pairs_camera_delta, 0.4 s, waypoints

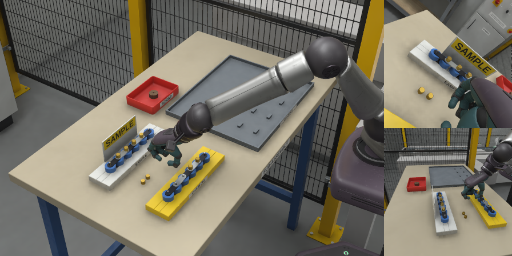R -78 103 1563, 1 78 63, -83 -34 43, 11, tips 17 28 106, 17 66 108, 6 43 74, -10 41 65, -21 39 59. Camera 1125, 0 -78 -63

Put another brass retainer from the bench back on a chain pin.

position x=-52 y=+38 z=+34 rotation rx=-0.1 ry=-0.2 rz=+0.2 grip=-1 thumb thumb_x=+0 thumb_y=-1 thumb_z=+0 index index_x=+0 index_y=+0 index_z=+0 middle middle_x=+0 middle_y=+1 middle_z=+0 ring ring_x=+0 ring_y=-1 ring_z=+1 little little_x=+0 little_y=+0 little_z=+0
